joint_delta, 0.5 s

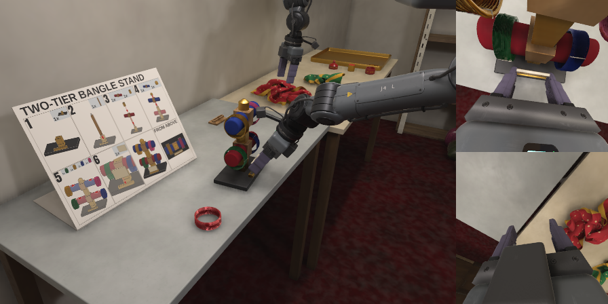R joints 92 40 -125 116 -55 -19 131, 402 -200 157, 13 2 -99, 49 -87 5, 70. L joints -6 51 -30 104 -20 -36 -121, 437 308 50, 54 -12 -83, -22 -97 -1, 59. Torso joints 577. Base. Camera 358 1152 532, 17 -87 -47, -98 -20 1

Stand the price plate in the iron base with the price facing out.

R500500500501500500500500 L501497498494499502500492 B500500500
